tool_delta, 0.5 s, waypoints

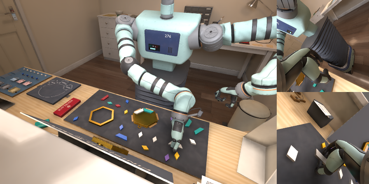R 158 535 355, -2 100 -3, -38 -4 -92, 14, tips 14 21 91, 14 57 92, 5 37 62. L 388 430 504, -2 100 3, 52 3 -86, 15, tips 14 -20 90, 14 -59 91, 5 -36 62. Base. Camera 543, 1 59 81, 100 -1 0

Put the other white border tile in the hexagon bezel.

R500500502500500500491t501506500i500493500m500500500 L500500500500500500499t500500500m500499499 B500500500
